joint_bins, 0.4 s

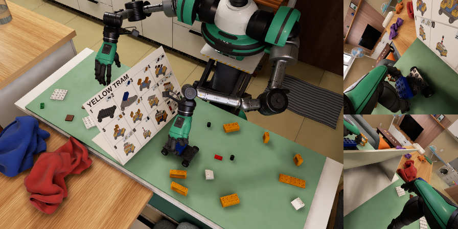R joints 30 68 -2 116 70 -81 12, 496 -342 184, 0 0 -100, 97 24 0, 96, tips 15 -12 123, 21 106 124, 4 106 125, -13 107 122, -28 104 102. L joints 68 19 -63 91 22 -94 50, 583 48 70, 0 24 -97, -100 2 1, 57, tips 16 -12 125, 24 -84 125, 6 -84 125, -10 -42 56, -22 -42 51. Torso joints 217. Base. Camera 1113 334 1017, -53 -33 -78, -53 85 0

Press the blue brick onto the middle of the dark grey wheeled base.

129 128 127 128 128 128 128 255 128 128 128 128 128 128 128 128 128 128 128 128 128 128 128 128 127 128 125 127 130 128 113 128 128 128 128 128 128 128 128 128 128 128 128 128 128 128 128 128 128 128
